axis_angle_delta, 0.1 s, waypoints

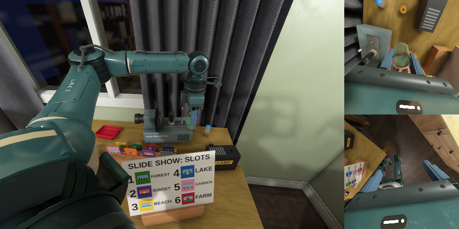R 353 -264 415, 0 0 -100, 0 -100 0, 110. L 466 278 198, 1 0 -100, -73 -68 -1, 41. Base. Head 41 34. Camera 96 58 504, 62 54 -56, 66 -75 0

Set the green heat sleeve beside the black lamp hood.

right position: 0.0 0.0 -0.1
left position: -0.5 -2.4 -3.9; rotation: -0.12 0.74 0.66 0.7; gripper: 3.7
base: 0.0 0.0 0.0
head: -0.3 -0.1
